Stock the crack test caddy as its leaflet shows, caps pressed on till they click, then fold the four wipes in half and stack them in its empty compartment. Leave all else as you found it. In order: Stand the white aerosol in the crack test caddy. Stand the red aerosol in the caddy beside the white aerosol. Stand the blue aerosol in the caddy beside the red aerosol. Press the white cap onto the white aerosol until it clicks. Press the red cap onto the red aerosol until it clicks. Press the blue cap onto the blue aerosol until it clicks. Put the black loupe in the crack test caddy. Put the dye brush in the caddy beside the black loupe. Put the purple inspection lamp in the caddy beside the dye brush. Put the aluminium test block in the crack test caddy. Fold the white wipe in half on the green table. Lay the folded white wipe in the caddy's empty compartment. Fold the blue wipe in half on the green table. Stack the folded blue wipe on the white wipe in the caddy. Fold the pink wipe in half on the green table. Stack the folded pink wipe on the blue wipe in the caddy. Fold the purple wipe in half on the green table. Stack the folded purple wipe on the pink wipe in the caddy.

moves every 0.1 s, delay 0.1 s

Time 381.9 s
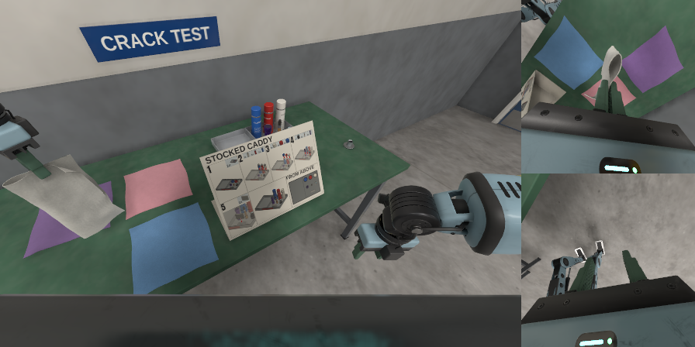C545 R569632303500600500600500502051e632544273 L376579329499600500410500543003e357551259 E500546

B504492486
B502497493
B507498490
B516495478
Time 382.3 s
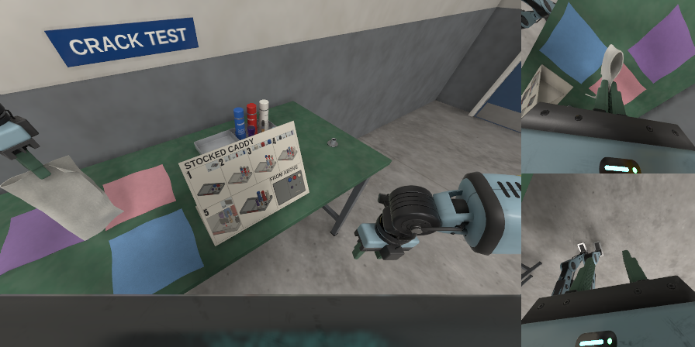C545 R569632304500600500600500502051e632544274 L376579329499600500410500543003e357551259 E500546

B527491463
B536487450
B544484439
B549482432
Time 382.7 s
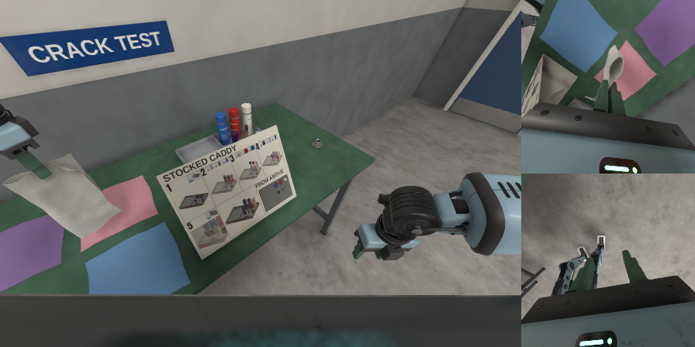C545 R569632304500600500600500502051e633544274 L376579329500600500410500543003e358551259 E500546

B551481428
B551481427
B550481429
B546483434
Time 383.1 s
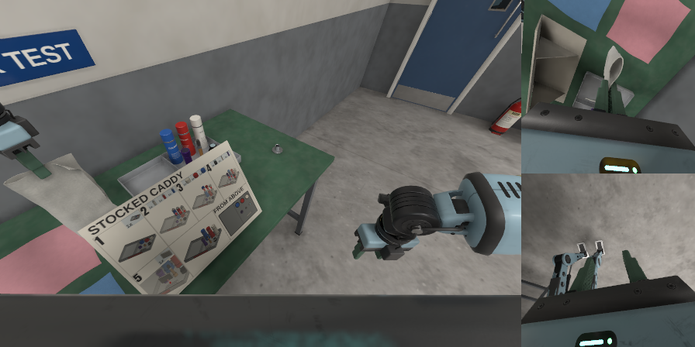C545 R569632303500600500600500502051e633544273 L376579329500600500410500543003e358551259 E500546

B541485442
B533488452
B524491465
B514495479
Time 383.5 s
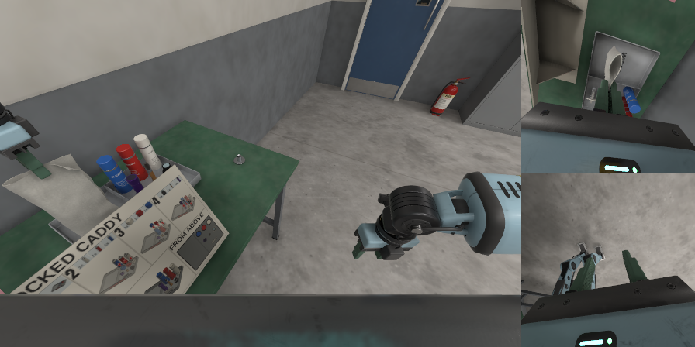C545 R569632303500600500600500502051e632544273 L376579329499600499410500543003e357551258 E500546

hold
hold
hold
L500500500
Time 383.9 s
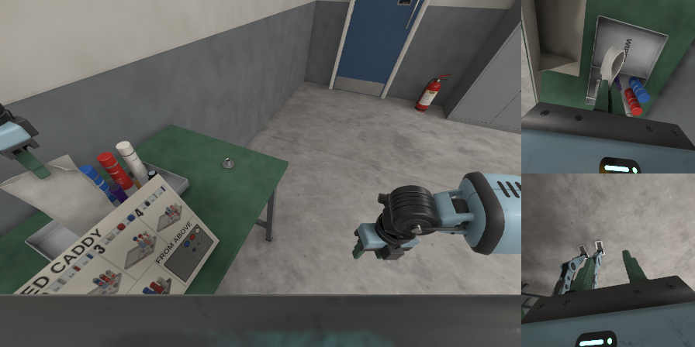C545 R569632303500600500600500502051e632544273 L376579329499600500410500543003e357551258 E500546

hold
hold
hold
hold
